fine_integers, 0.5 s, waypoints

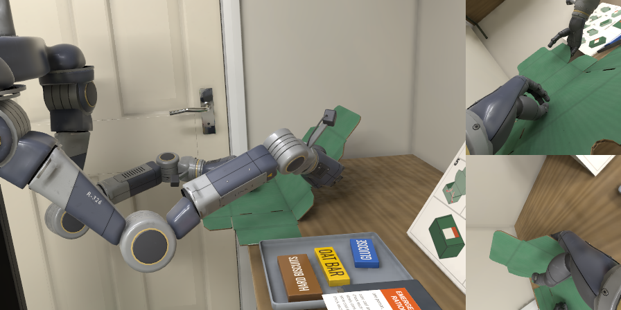R 671 106 953, 13 99 -1, 72 -10 -69, 57, tips 15 11 125, 21 82 125, 4 82 125, -13 83 122, -28 85 109. L 505 247 835, 72 -15 -68, -66 15 -73, 0, tips 15 -45 122, 24 -60 126, 6 -59 125, -10 -40 66, -21 -39 60. Base. Camera 423 -884 1247, 4 96 -27, 100 -5 -6
67103,10626,95327,-15390,-5470,-7336,5664,1480,1068,12456,2104,8227,12534,406,8238,12550,-1255,8311,12177,-2803,8548,10944,50515,24727,83478,-15652,19377,-8400,0,1497,-4524,12214,2399,-5956,12553,610,-5921,12492,-972,-4011,6570,-2146,-3884,5973,0,0,0

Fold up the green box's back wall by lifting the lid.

61050,10950,97682,-14617,-8577,-9471,5536,1490,1006,12453,2101,8248,12535,408,8207,12548,-1249,8161,12172,-2705,8380,10984,50715,24513,81886,-15854,19567,-8242,4434,2018,-35,12606,2349,-5898,12499,607,-5951,12472,-974,-4011,6570,-2102,-3896,5969,-66,5,1
